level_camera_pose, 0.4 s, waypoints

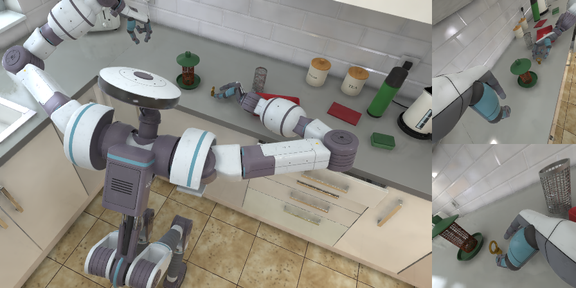R 80 1015 1197, -80 50 33, 42 8 91, 28, tips 21 27 153, 21 96 155, 9 54 92. L -305 811 1310, 1 100 0, -88 0 -47, 9, tips 22 -38 152, 23 -80 154, 9 -54 90. Camera 1958, 5 76 64, 100 -6 0
R520754549420550533542508591028t500500500i500500500m500500500 L424703577501600500412500453009t500500500i500500500m500500500

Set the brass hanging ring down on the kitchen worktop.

R531740548429562533545504589023t501505499i501490499 L446702565501600500410500457019t499507501i499494501m500500503
